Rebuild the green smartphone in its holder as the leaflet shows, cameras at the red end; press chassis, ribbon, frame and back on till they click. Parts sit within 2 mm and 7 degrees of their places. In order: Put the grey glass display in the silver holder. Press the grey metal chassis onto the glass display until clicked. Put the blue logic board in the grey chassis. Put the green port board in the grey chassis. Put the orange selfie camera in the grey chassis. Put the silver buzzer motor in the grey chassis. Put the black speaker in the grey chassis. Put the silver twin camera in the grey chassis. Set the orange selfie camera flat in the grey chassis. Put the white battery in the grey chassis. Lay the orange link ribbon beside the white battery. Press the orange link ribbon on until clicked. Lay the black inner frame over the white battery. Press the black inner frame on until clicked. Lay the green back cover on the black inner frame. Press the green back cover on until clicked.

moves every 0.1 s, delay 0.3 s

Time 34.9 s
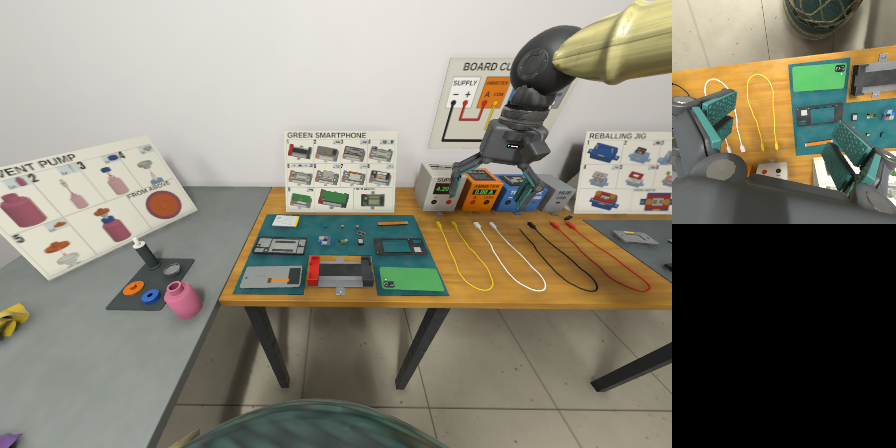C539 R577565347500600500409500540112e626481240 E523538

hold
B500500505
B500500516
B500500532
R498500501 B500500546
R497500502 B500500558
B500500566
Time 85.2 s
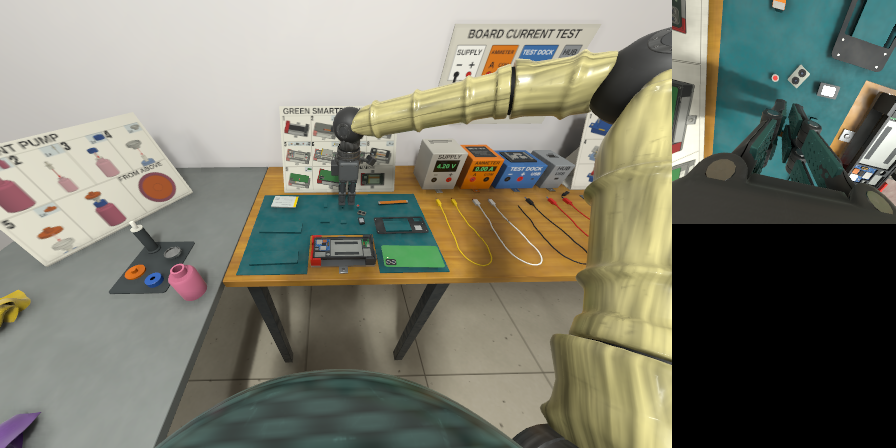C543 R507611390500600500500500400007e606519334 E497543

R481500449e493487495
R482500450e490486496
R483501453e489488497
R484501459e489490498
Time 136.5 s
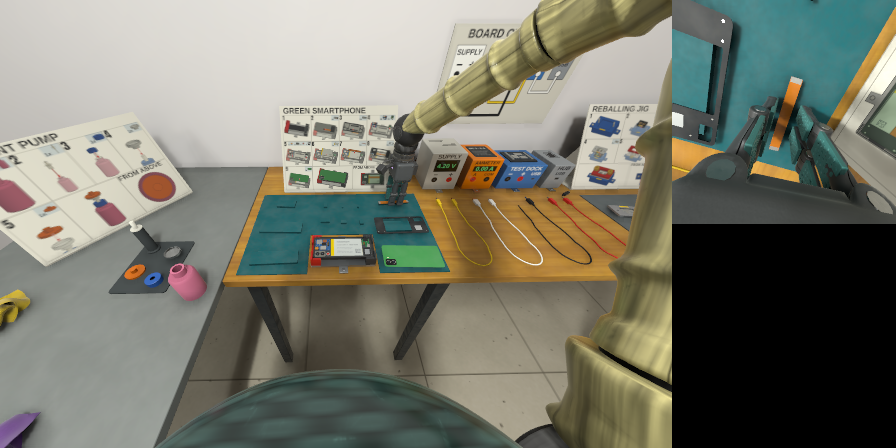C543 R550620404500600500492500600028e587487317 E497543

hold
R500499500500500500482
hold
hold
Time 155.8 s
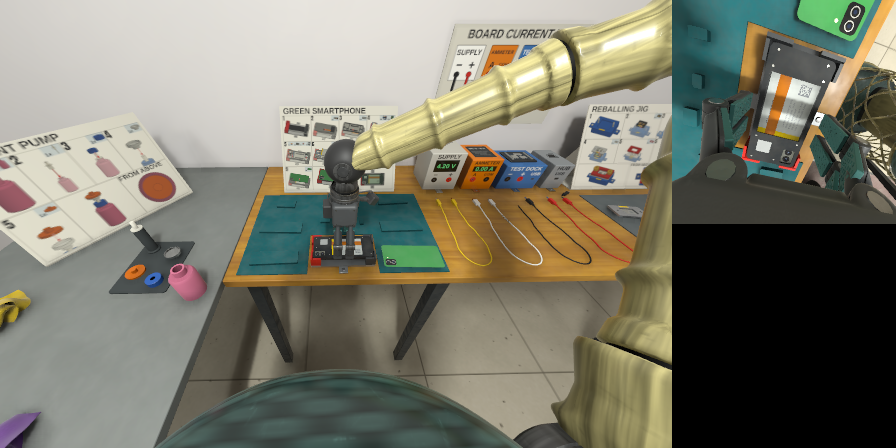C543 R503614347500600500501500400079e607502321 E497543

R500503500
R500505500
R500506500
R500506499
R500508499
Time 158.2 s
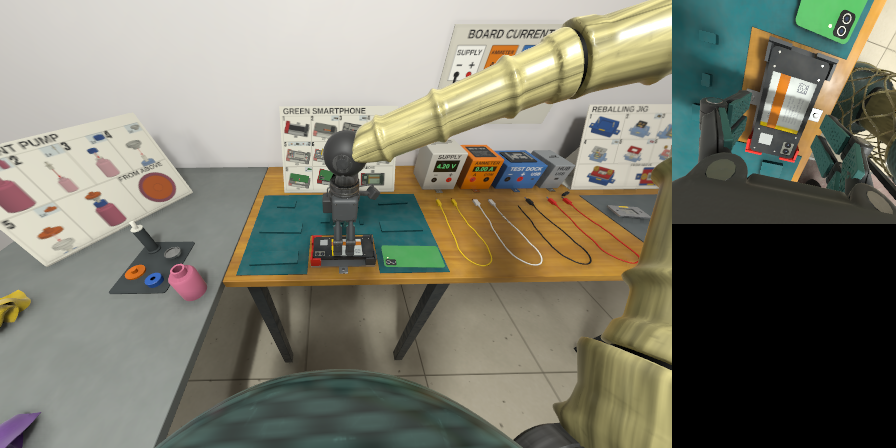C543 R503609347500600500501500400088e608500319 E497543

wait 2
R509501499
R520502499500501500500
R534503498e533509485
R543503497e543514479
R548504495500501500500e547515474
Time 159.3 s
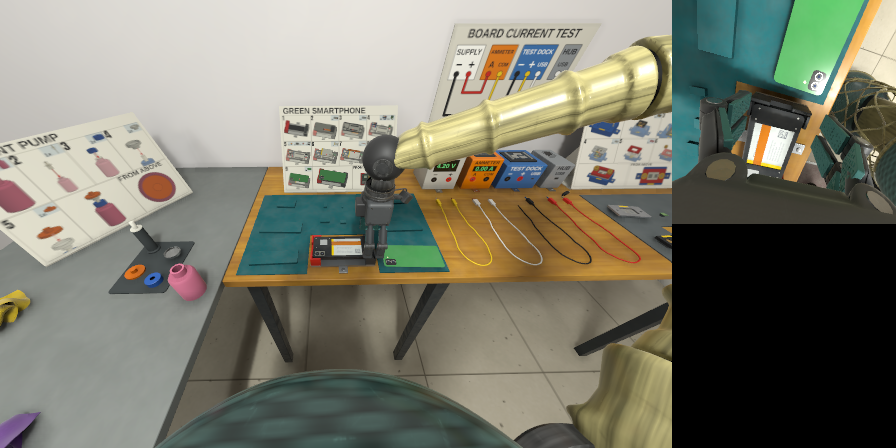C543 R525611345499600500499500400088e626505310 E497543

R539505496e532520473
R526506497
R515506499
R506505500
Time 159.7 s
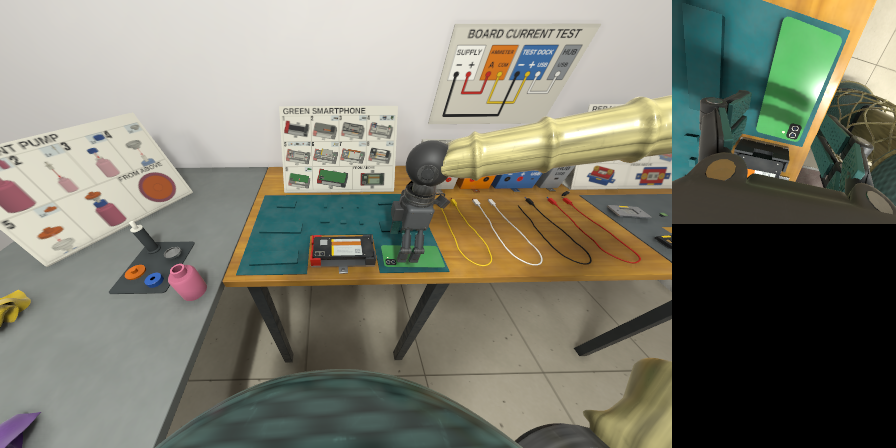C543 R545613343499600500498500400088e646514296 E497543

R502503500
hold
R500500500500501500500
R499500500
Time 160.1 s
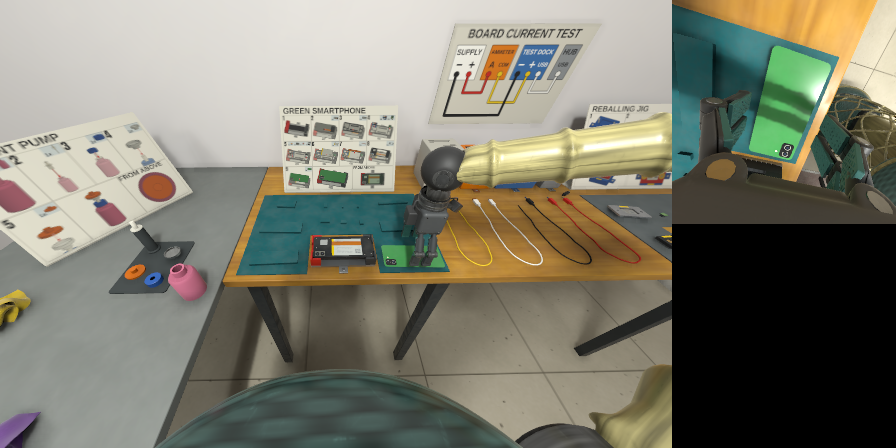C543 R551616343499600500498500400088e652519290 E497543

hold
hold
hold
hold
R500506500
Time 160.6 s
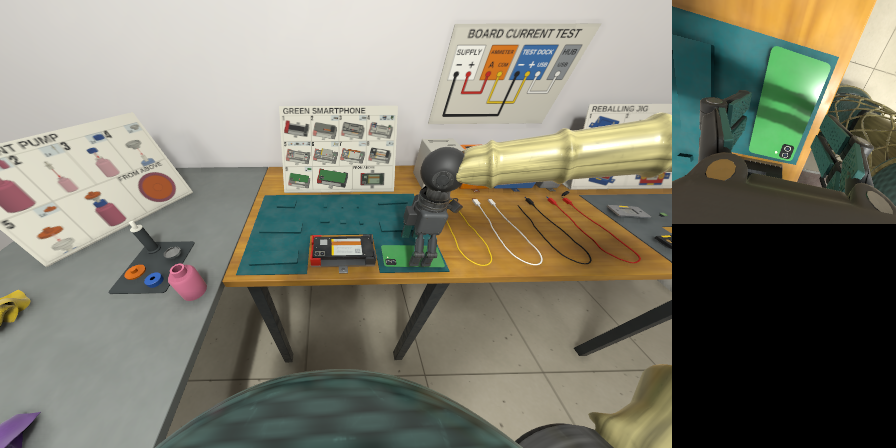C543 R551616343499600500497500400088e652519290 E497543

R499512500
R499513500
R499510500
R499506499
R499504499
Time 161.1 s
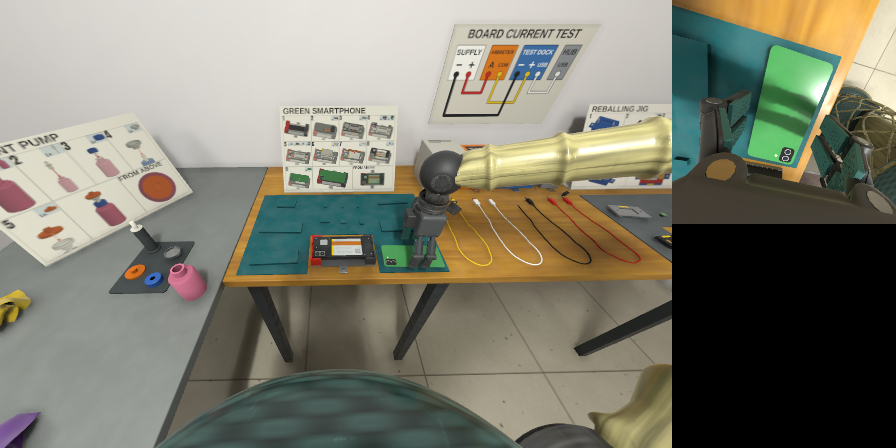C543 R551619343500600500497500400088e652519291 E497543

hold
hold
R499499500500500500483
hold
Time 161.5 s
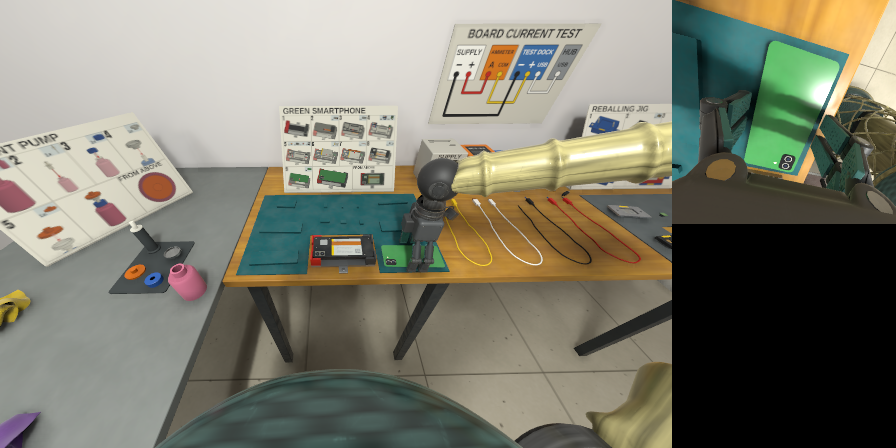C543 R551622343500600500498500400088e651520293 E497543

R500500500
hold
hold
R499500500500500500494
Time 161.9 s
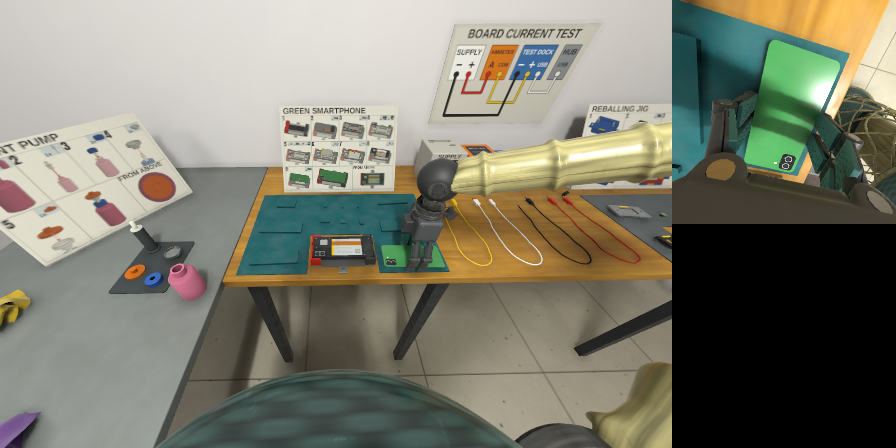C543 R551622343500600500498500400075e651520293 E497543

hold
hold
R500500500
R500499500
R500491500e502500497
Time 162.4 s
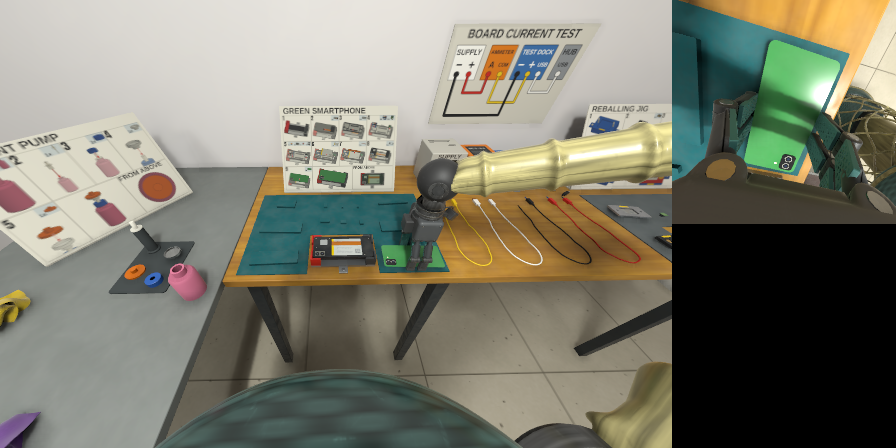C543 R551622343499600500498500400075e651520293 E497543

R498482500e501497495
R490476500e494489499
R480476501e484483507
R466485503e471478520
R455495504500499500500e461477531
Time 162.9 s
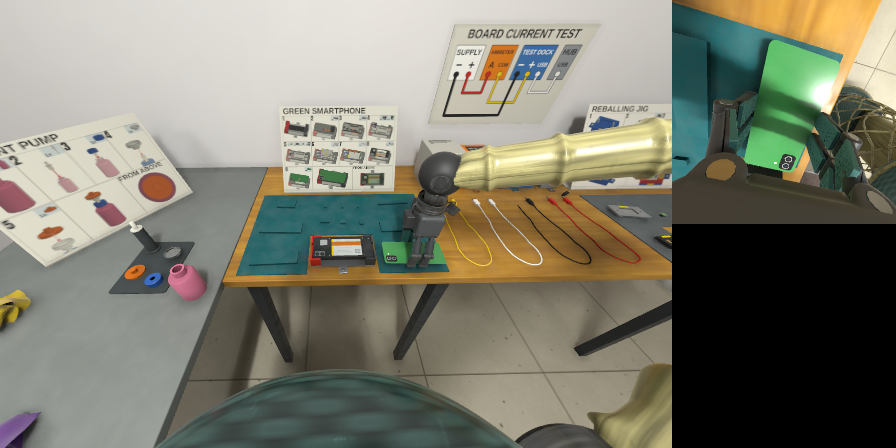C543 R550617343499600500497500400075e651519292 E497543

R450500505e455479535
R449500504500499501500e454483534
R449500504500499501500e454486531
R450500504500499501500e455488529
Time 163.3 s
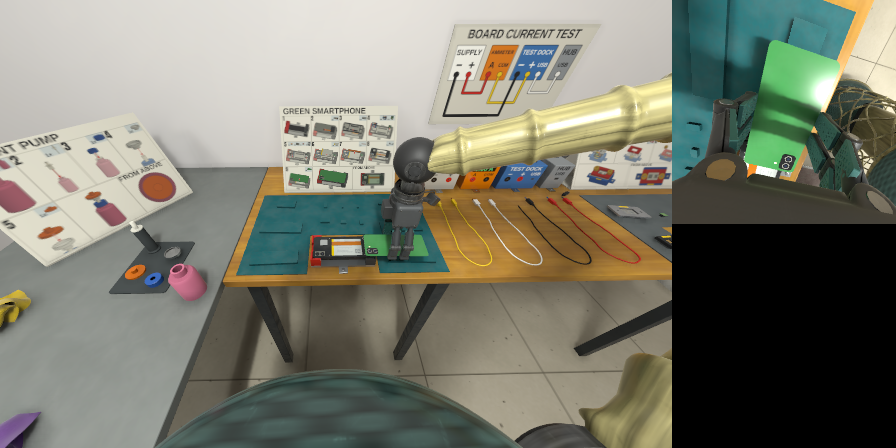C543 R535612344500600500498500400075e640510299 E497543

R455500504500499501500e459491525
R462501503500499501500e466494520
R474503502
R485504501
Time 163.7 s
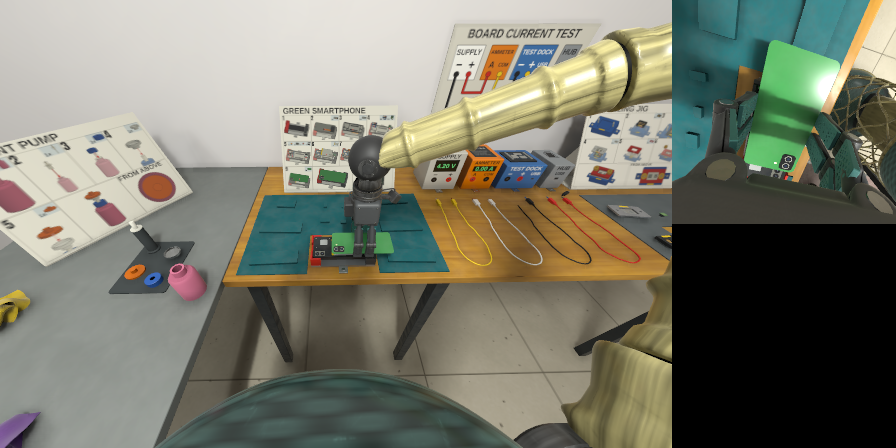C543 R513612346501600500500500400075e619503314 E497543

R493504501
R498503500
R500502500
hold
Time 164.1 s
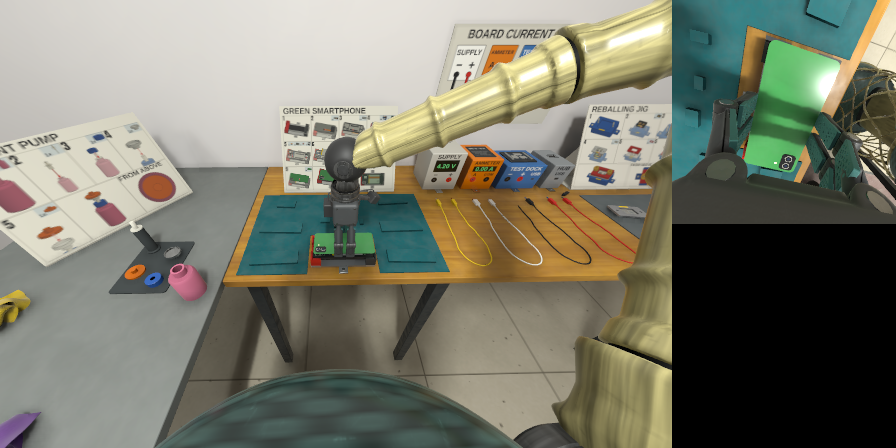C543 R503613347500600500500500400075e607501320 E497543

hold
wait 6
R499503500
R499506500
R500506500500499501500
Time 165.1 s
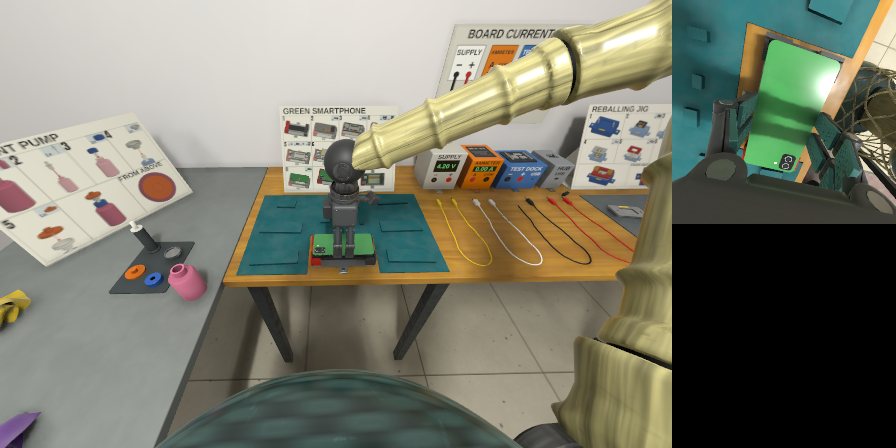C543 R503614347500600500500500400075e607501321 E497543

R500503500
R500501500
hold
hold
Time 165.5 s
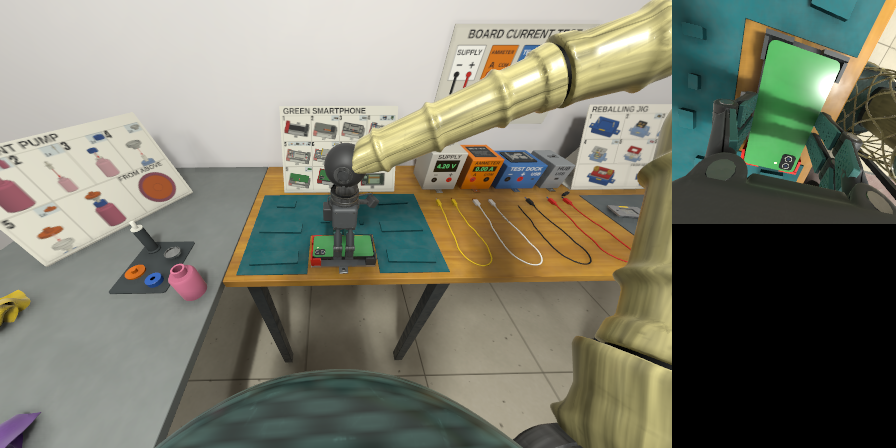C543 R503616347499600500501500400075e607502322 E497543

R500501500500500500512
hold
hold
hold
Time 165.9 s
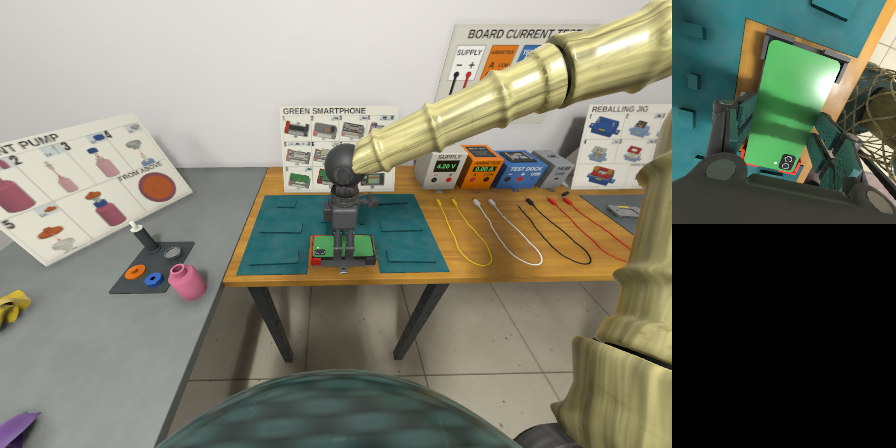C543 R503616347499600500501500400075e607502322 E497543

hold
hold
R500495500
R500491500
R500492500
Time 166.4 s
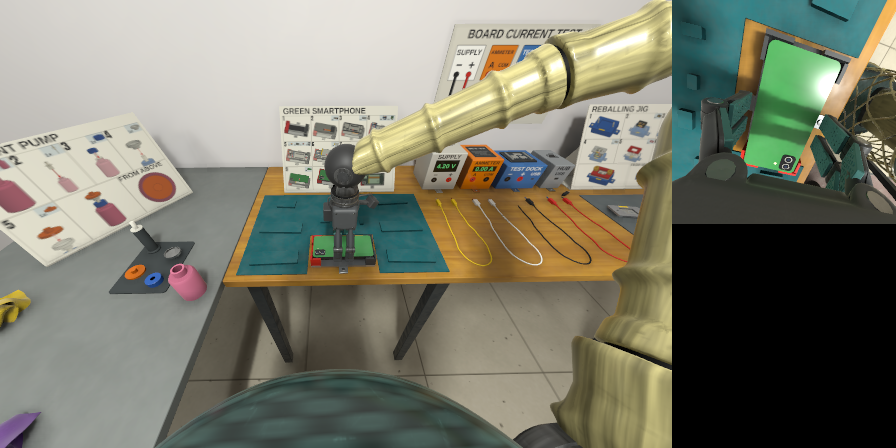C543 R503616347499600500501500400087e607502322 E497543

R500495500500501499500
hold
hold
hold
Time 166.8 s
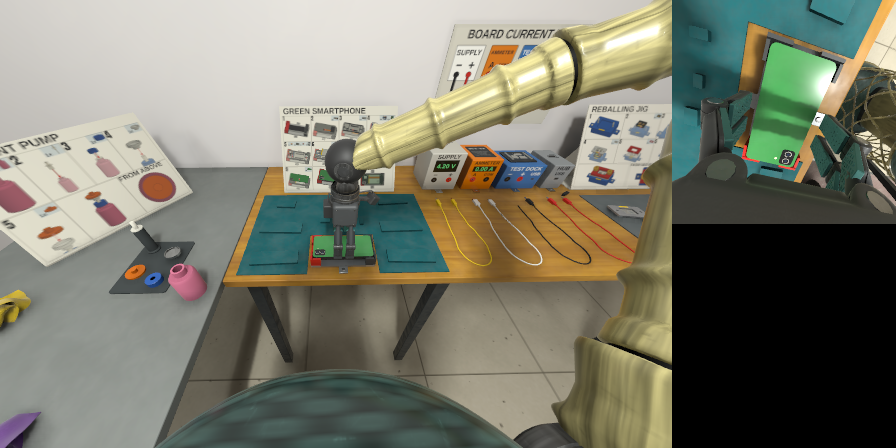C543 R503613347499600500501500400087e607501321 E497543

R500500500500500500460
R499500499500500500460
R499500499500500500460
R500500500500499500476
Re503504501
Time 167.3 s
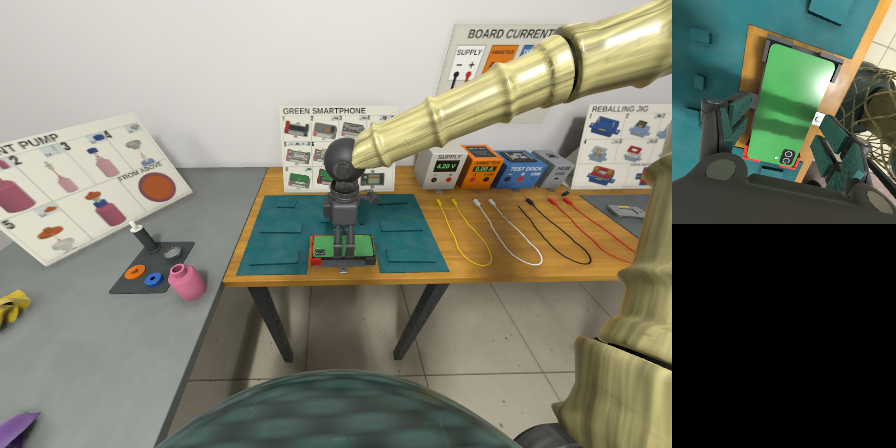C543 R503613347500600500500500400086e607501320 E497543

R500500500500500500500
R500501500
R499503500
R499505500
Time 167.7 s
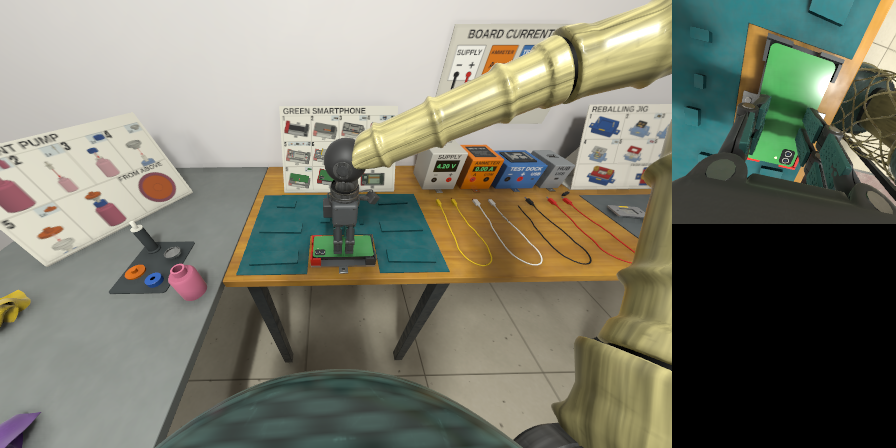C543 R503613347500600500501500400045e607501321 E497543

R500506500
R500507500
R500509500
R500511500
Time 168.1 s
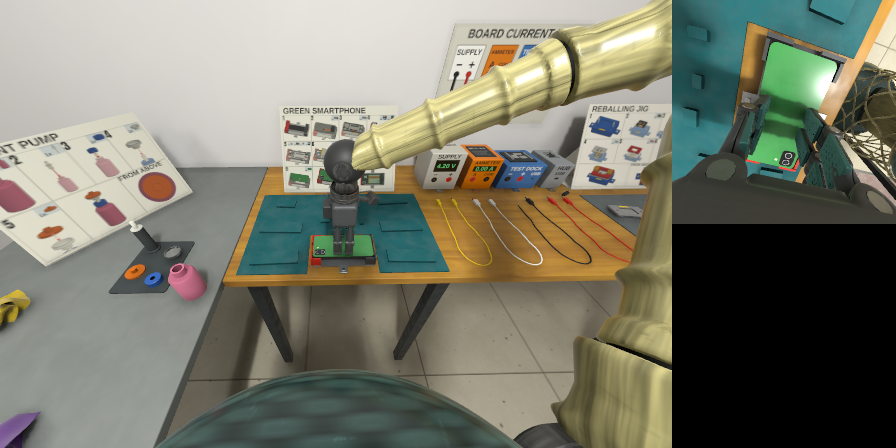C543 R503614347500600500501500400045e607501321 E497543

R500512500
hold
R500511500500500500497
hold
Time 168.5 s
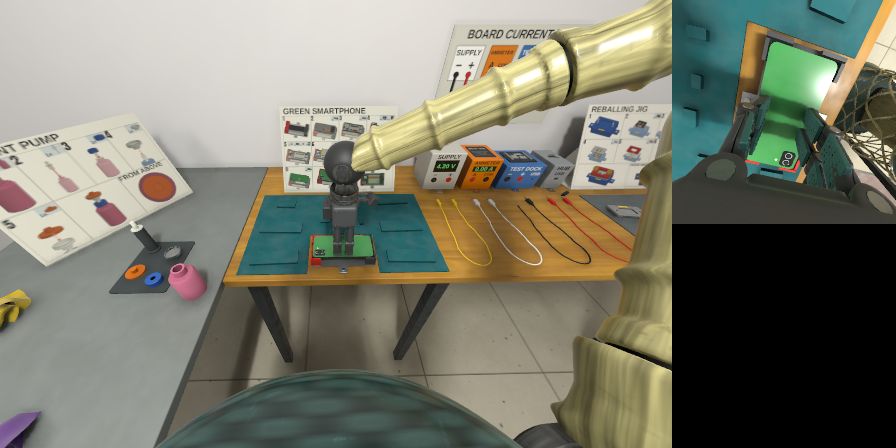C543 R503615348500600500501500400046e606501322 E497543

hold
hold
hold
R500503500
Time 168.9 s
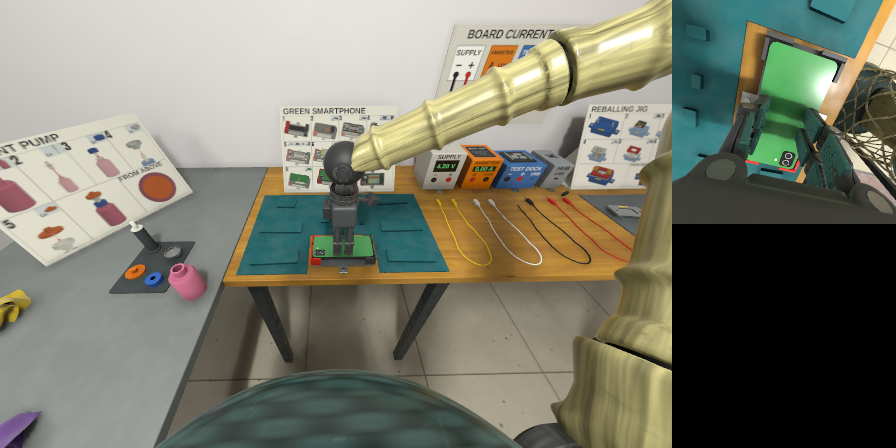C543 R503614348500600500501500400045e606501322 E497543

R500495500499500500527
R500489500e505499497
R500486499500500500540
R500490500501500500528
R500495500
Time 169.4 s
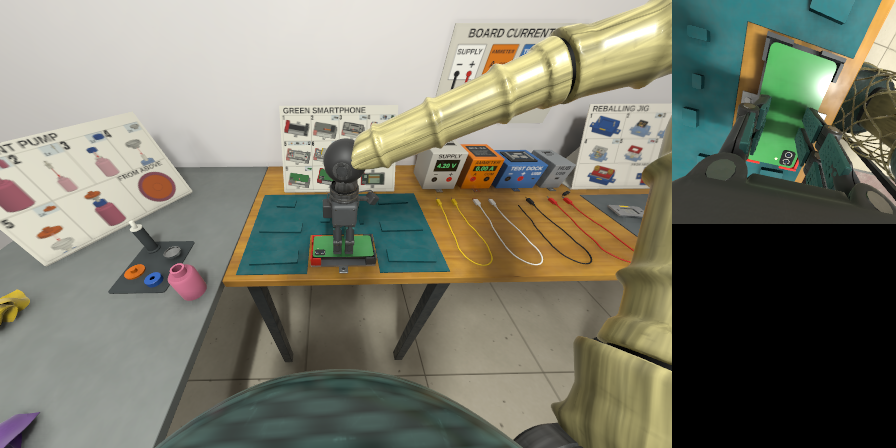C543 R503613347500600499501499400050e607501320 E497543

hold
hold
hold
hold
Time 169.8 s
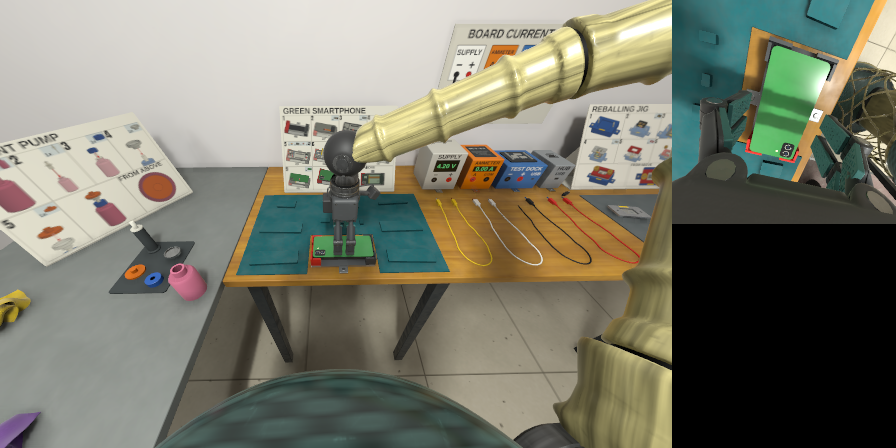C543 R503609347500600500501500400088e608500319 E497543

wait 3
R503493498500500500505
R508486496500500500514
R513477493
R515472492500500500507e523497481
R515473493
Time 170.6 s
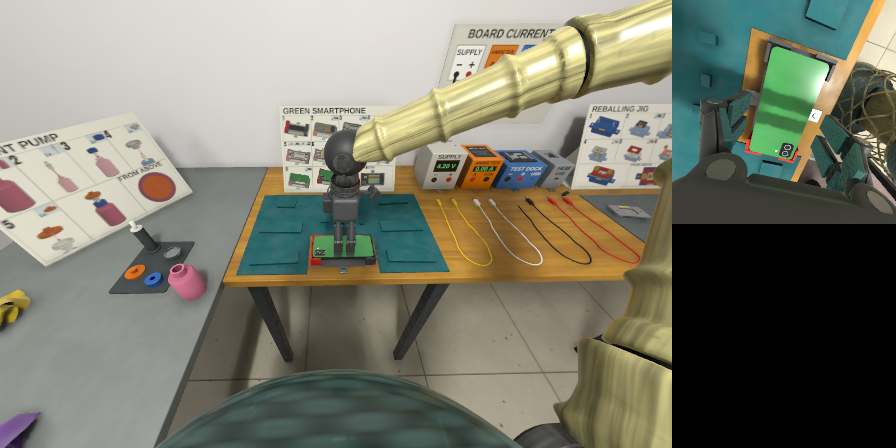C543 R504608347500600500501500400090e609499318 E497543

R513477494499500500503
R509484495
R506490496
R503494499
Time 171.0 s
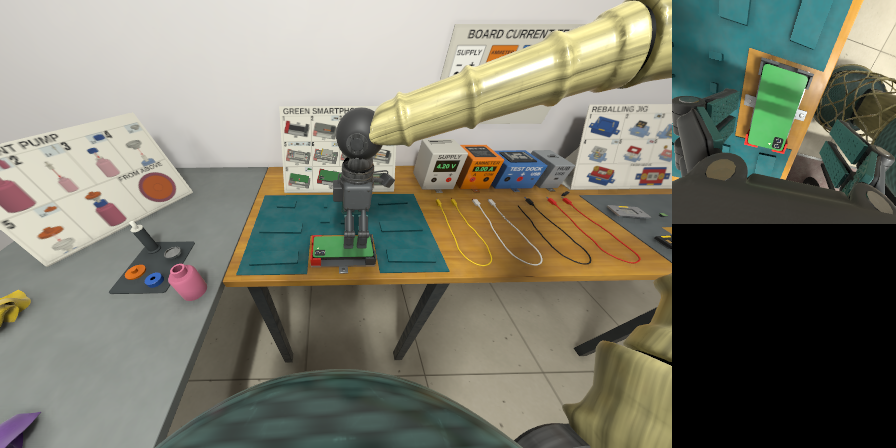C543 R510598344499600500501500400108e617498310 E497543

R502496500
hold
hold
R499500499
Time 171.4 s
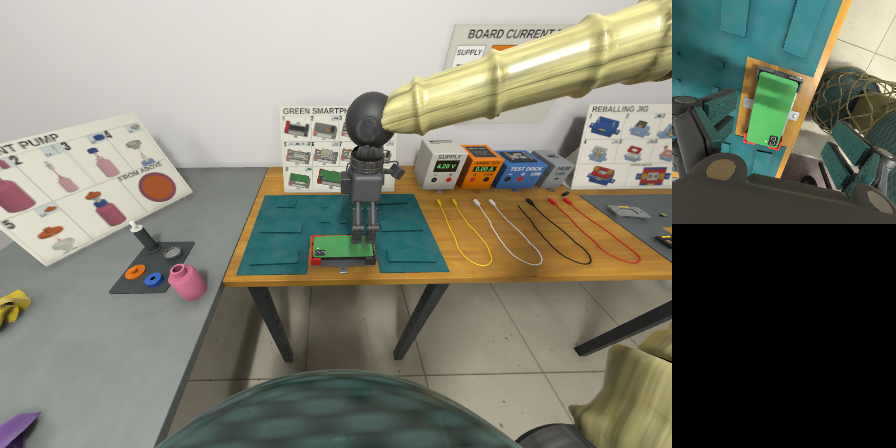C543 R513592343499600500501500400111e621497306 E497543

hold
hold
hold
hold
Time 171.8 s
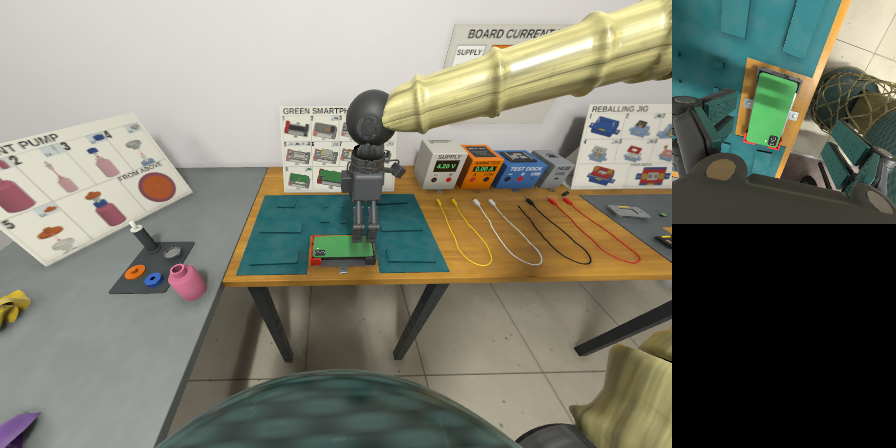C543 R513592342499600499501499400111e621497306 E497543

hold
hold
hold
hold
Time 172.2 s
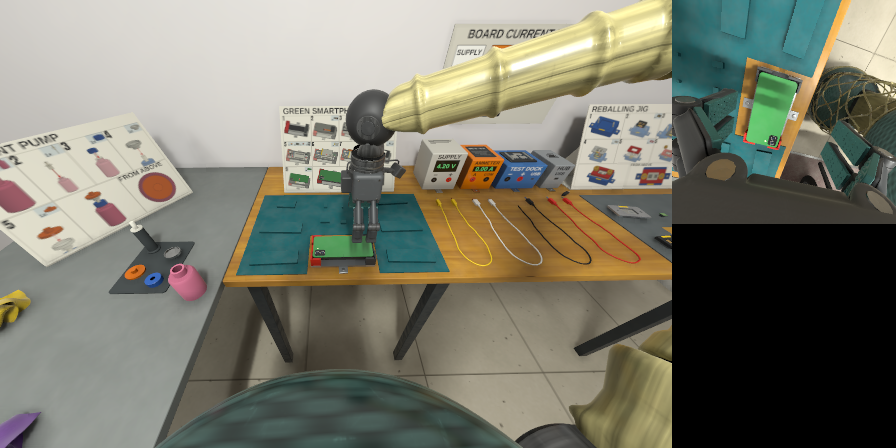C543 R513592342500600499501499400111e621497306 E497543

hold
hold
hold
hold
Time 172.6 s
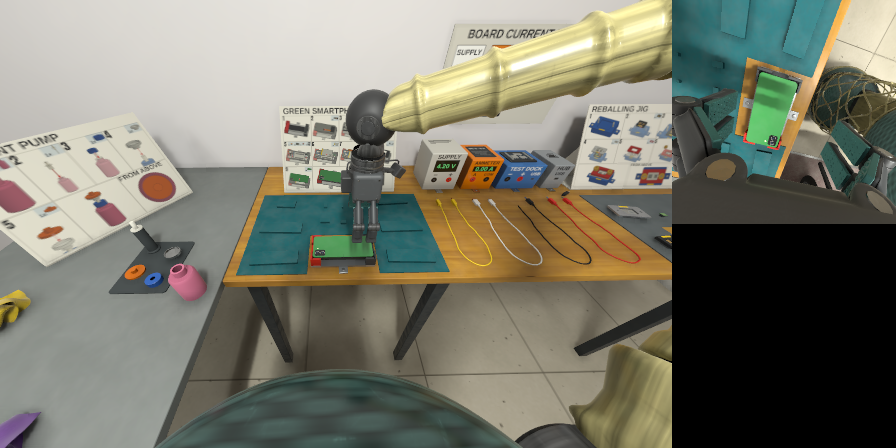C543 R513592342500600499501499400111e621497306 E497543

done
